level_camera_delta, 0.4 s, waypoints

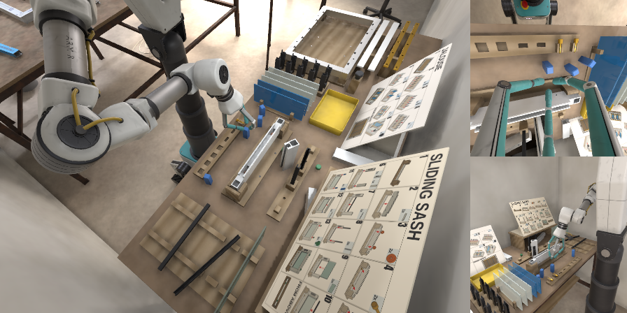R -5 683 535, 29 95 13, 86 -32 39, 21, tips 0 -17 199, 15 8 199, -14 8 199. Base. Camera 1590, -6 86 51, 100 7 0

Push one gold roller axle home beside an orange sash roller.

R530510570502565487501t500501500i500500500m500500500 B500500500
